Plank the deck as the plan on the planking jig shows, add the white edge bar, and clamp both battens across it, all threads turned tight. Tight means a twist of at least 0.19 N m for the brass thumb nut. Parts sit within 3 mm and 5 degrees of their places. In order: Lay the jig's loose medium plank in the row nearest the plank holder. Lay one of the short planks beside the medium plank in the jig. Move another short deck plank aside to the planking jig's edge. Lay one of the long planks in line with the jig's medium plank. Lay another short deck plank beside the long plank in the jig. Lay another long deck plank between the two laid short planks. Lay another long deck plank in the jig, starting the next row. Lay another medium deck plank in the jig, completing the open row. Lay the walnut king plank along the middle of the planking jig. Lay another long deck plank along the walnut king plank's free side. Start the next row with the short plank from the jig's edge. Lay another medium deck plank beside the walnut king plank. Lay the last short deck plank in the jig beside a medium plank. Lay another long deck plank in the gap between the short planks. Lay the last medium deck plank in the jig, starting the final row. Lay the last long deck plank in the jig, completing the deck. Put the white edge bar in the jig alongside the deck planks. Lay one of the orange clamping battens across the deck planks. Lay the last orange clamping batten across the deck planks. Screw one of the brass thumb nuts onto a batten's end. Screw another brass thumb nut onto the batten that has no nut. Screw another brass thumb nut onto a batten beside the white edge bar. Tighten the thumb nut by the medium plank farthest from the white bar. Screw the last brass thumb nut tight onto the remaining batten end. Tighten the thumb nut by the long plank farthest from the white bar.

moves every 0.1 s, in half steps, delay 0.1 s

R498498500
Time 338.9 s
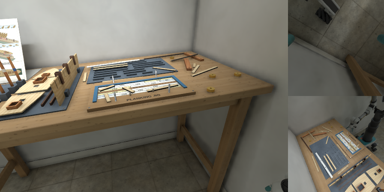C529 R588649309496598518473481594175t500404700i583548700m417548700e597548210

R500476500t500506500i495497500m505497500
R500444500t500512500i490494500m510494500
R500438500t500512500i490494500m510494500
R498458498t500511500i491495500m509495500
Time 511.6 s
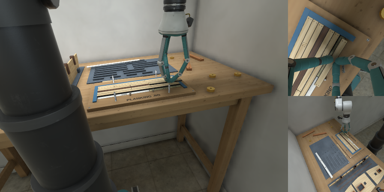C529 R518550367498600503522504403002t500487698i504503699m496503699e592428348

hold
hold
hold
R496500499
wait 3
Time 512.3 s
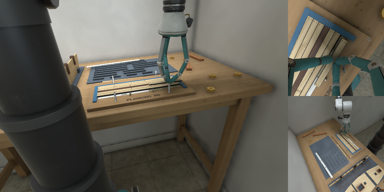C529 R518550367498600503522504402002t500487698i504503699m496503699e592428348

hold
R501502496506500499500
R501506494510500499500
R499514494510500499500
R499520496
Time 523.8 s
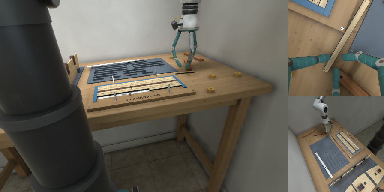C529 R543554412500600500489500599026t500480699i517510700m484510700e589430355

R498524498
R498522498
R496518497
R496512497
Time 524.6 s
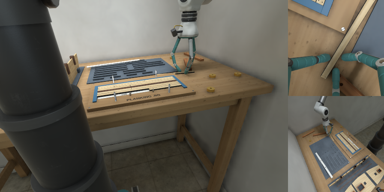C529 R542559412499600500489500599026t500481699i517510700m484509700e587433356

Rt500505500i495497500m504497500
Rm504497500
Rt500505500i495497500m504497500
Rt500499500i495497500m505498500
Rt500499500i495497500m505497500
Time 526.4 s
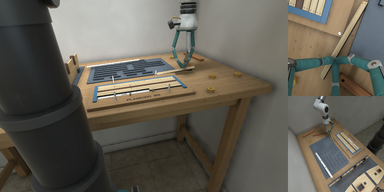C529 R538549409499600500508501600000t500491697i504500698m496500698e590427353

R411472429498600502500t500497502i499502501m501502501
R410488431498604502500t500500502i498501501m502501501
R412496434497606504500e492514513
R416498434497606504500t500504501
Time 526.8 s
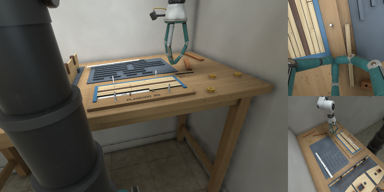C529 R523544397498600500563502578001t500490699i505501700m495501700e589429354

R420496437499604504500t500505500
R442496454500576502500t500506500
R469498476500540502500t500504499i494498498m506498498
Rt500505498i491496497m508496497
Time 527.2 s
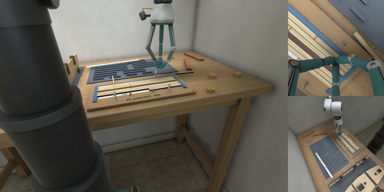C529 R510544388496600501594503534000t500493700i505502701m495503700e587433357

Rt500505498
Rt500505498
R500494498i492496497
R506482503500496500500t500500499i498499498m502499498
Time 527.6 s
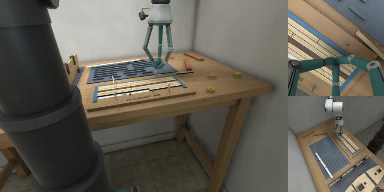C529 R510544387496600501595504532000t500494700i505502700m495502700e587433357

R516470514500484500500t500492500i506504499m494504499
R540474534500458498500t500488500i511507499m489507499
R559484553500430498500t500489500i511507500m489506500
R570494562501408496500t500495500
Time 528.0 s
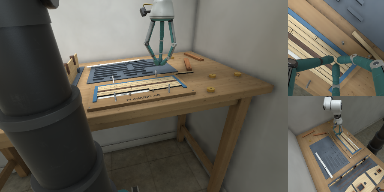C529 R515540391496600500589503546018t500484700i513507699m487507699e589428355

R570498562501396496500
R565506557503392496500
R561516553502392498500
R558536550502396498500
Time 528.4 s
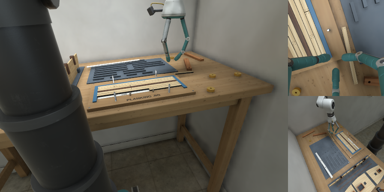C529 R527541402498600499546502589026t500481700i517510700m483509699e590427354

R552552545502404498500
R540556534502426498500
R525546522502452498500
R513526510502476498500
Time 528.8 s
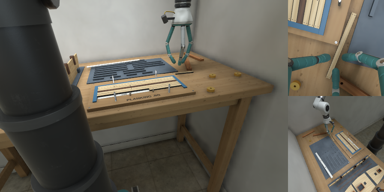C529 R536550410499600499495501600026t500481700i517510700m483509699e588430356

R504510503
hold
hold
hold
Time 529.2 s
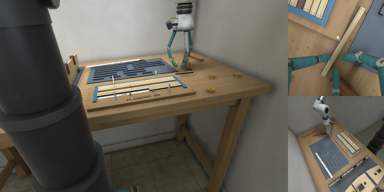C529 R537552411500600500488500599026t500481700i517510700m483509699e588431356

hold
hold
hold
R498496498
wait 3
R500506498
R504514499
R508522497
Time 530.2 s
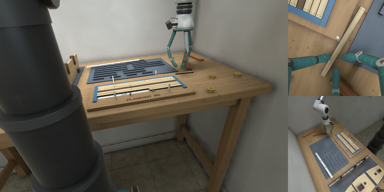C529 R538553411500600500488500599026t500481700i517510700m483509699e588432356

R508524499
R506522499
R502518498
R500512498
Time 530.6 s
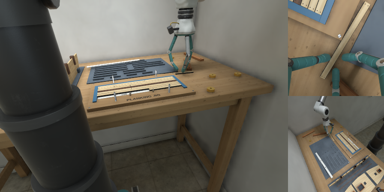C529 R539557412500600499488501599026t500481700i517510700m483509699e587433357

R498508498
hold
hold
hold
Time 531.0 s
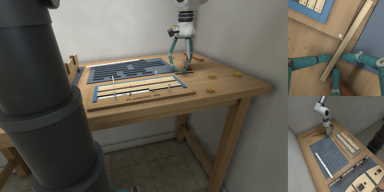C529 R539559412500600500488500599026t500481700i517510699m483509699e587434357

Rt500503500i498498500m503499500
Rt500505500i496497500m504498500
Rt500505500m504498500
Rt500505500i496498500m504498500
Rt500501500i495498500m504497500
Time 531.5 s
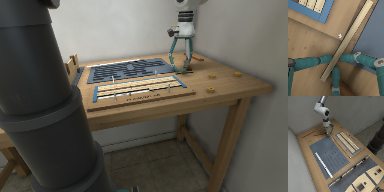C529 R539559412500600500488500599018t500485700i514508700m487508700e587434357

Ri495497500m504497500
Ri495497500m505497500
Rt500500499i495496499m505496499
Ri495496499m505496499
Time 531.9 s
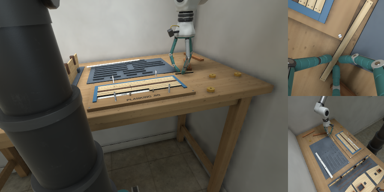C529 R539559412500600500488500599013t500484700i509506700m491506700e587434357

Ri495496500m505496500
Rt500501500
Ri499498499m501498499
Rt500507498i493495496m507495496
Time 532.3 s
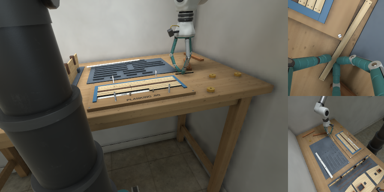C529 R539559412500600500488500599008t500483700i505504700m494504700e587434357

Rt500508497i491494495m509494495
R499496496t500508497i491494496
R499482496
R497462495500502500500t500505499i490494496m510494496
R484432488500518500500t500507498i489493495m511494495
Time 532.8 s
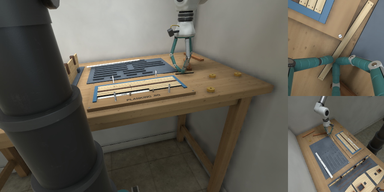C529 R539558411500600499488501599003t500487698i504503699m495503699e587433356

R465414473498538500500t500508498i488492495m513493495
R440428451498566500500t500509497i487492494m514492494
R420454435498586502500t500510496i485491493m515491493
R411478427498600502500t500512496i484491492m516491492
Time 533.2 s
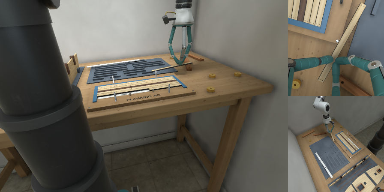C529 R532545406500600499515501599001t500488698i503499698m496503699e589428354

R413490428498604502500
R418496432497606504500
R422498435497606504500t500495502i502505503m497497501e492514511
R426498437497606504500t500498501i500504501m499496500
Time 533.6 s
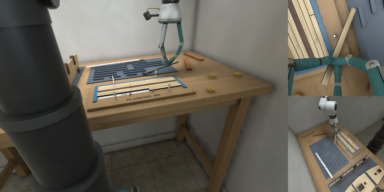C529 R518544394497600499570502571001t500489698i500498697m500507698e588431356

R420498433499606504500t500504499i494498498m503485497
R417500426499606506500t500511496i487492494m508474494
R422500435501608504500t500511496i488495495m512484493
R425498439501608504500t500512496i489496495m513486493
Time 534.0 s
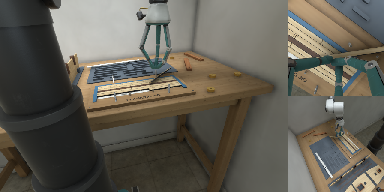C529 R505544383495600502599504515003t500488698i498495696m500506698e585437359

R425498439499606504500t500502501i505506503m497495501
R424498437502606502500
R422498435502606502500t500503501
R414498432504606501500t500505500
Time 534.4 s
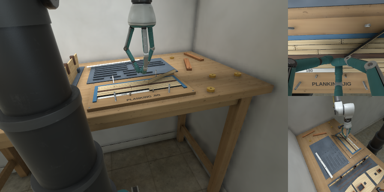C529 R492544373496600505588506453002t500488700i499497697m497507700e579450362

R420498435502596500500t500506499m501494499
R443498456502564500500t500507499
R475498478t500507499i502503502
Rt500507499
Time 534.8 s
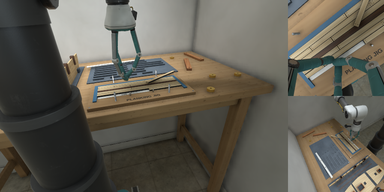C529 R480544364499600508554508416000t500491700i500499698m496508701e569464363

R500498498t500506498i498500500m505491497
Rt500506497i497499499m508490496
hold
R500490498t500504498i499501500m505492497
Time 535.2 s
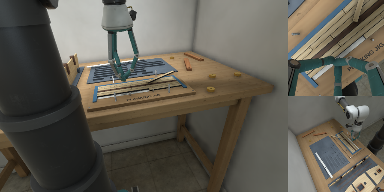C529 R480544363499600508553508415000t500491700i500499698m496507701e569464363

R504478501t500497499i507506501m497497498
R520472515498498500500t500490499i516511501m488502498
R542478534496492499500t500488500i518512502m486503499
R567488556492486499500i512507501
